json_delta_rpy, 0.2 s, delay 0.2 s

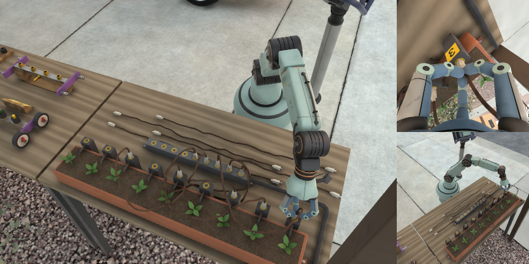R 590 284 973, 37 11 -92, 89 26 39, 3, tips 0 -6 129, 10 5 133, -10 4 133. Base. Camera 1103 230 1908, -57 -30 -77, -42 90 -3

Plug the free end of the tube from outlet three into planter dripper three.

{"arm": {"position": {"x": -0.1, "y": -0.1, "z": 8.1}, "grip": 0.10, "thumb": {"thumb_x": 0.0, "thumb_y": -11.9, "thumb_z": 4.7}, "index": {"index_x": 16.4, "index_y": 9.1, "index_z": 8.2}, "middle": {"middle_x": -16.9, "middle_y": 9.6, "middle_z": 8.2}}}
